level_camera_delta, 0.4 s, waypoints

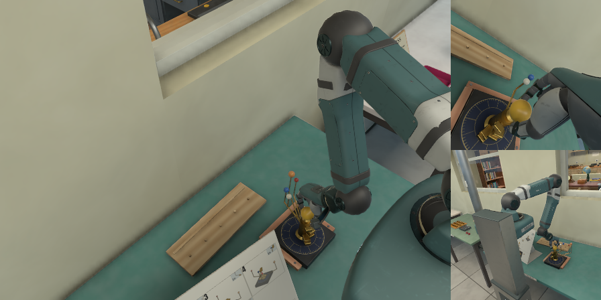R 203 911 578, 0 100 0, -42 0 91, 27, tips 13 17 125, 18 74 125, 7 44 71. Base. Camera 1062, -3 74 67, 100 3 0

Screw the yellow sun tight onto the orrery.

R500500501500500500481t485514499i514487499m500500500 B500500500
